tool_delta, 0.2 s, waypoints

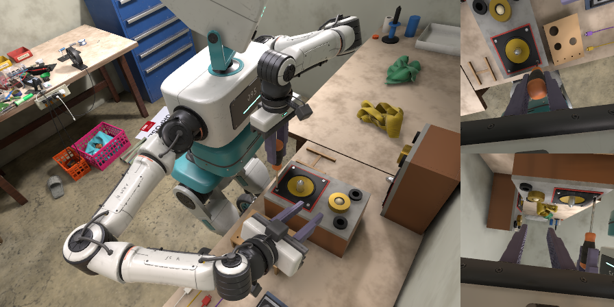R 107 601 366, 64 37 67, -72 0 69, 40. L 52 570 529, -1 100 1, -73 0 -69, 29. Base. Camera 853, -9 72 69, 99 12 0

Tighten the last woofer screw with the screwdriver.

R500499500500500500500 L501500505501501534487
